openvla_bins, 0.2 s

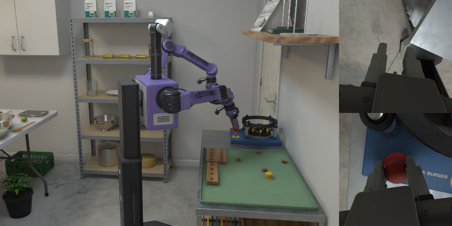R 427 82 2217, 34 89 32, 23 25 -94, 33. L 284 -91 2368, 0 97 25, 15 25 -96, 27. Base. Camera 705, 0 -97 -25

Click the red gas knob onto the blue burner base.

128 133 130 128 128 128 61 128 128 128 128 128 128 73 128 128 128
